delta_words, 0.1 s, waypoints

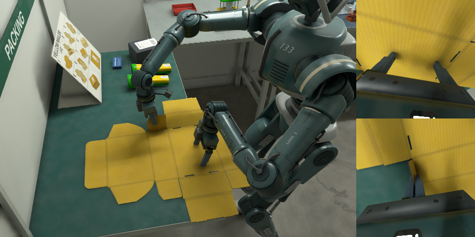R -101 883 951, 16 99 1, 18 -1 -98, 2. L 77 920 818, -23 97 -4, 18 0 -98, 99. Base. Camera 1737, 0 67 74, 100 1 0

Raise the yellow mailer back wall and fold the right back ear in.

R right 1 down 3 away 3 tipaway 1 tipright 1 close 2 L down 14 near 2 tipaway 0 open 1 B500500500
